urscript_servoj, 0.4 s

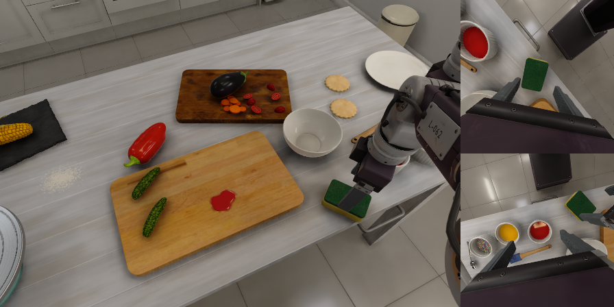R joints 9 37 67 0 76 -9, 507 -257 157, 0 0 -100, 0 100 0, 110. L joints -35 45 67 -4 67 73, 463 -73 90, 6 5 -100, -59 81 1, 82. Torso joints 632. Camera 293 278 643, 53 -22 -82, -40 -91 -2
servoj([0.1512, 0.6413, 1.1712, -0.0016, 1.3288, -0.1504]) # right
rq_move(0) # right
servoj([-0.6107, 0.7906, 1.1678, -0.0771, 1.1634, 1.2688]) # left
rq_move(65) # left
set_torso([0.632])

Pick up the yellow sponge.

servoj([0.1527, 0.6415, 1.1709, -0.0006, 1.3294, -0.1521]) # right
servoj([-0.6302, 0.8384, 1.1160, -0.0719, 1.1640, 1.2864]) # left
rq_move(72) # left
